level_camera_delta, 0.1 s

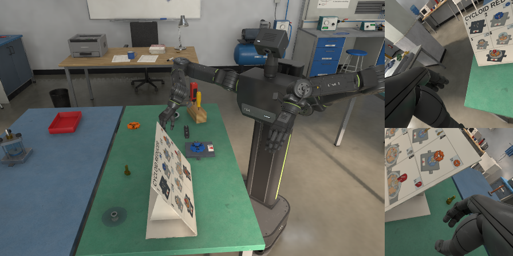R -121 685 1129, 1 100 0, -72 1 -69, 30, tips 13 18 105, 20 61 105, 5 61 106, -8 34 55, -18 33 50. L 295 525 779, 0 100 0, 66 0 75, 81, tips 13 10 103, 18 -89 104, 3 -90 105, -11 -90 102, -24 -88 86. Base. Camera 854, 0 51 86, 100 0 0

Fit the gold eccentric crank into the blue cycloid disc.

R431513491500495501501t500500500i500500500l501500500 L500500500 B500500500
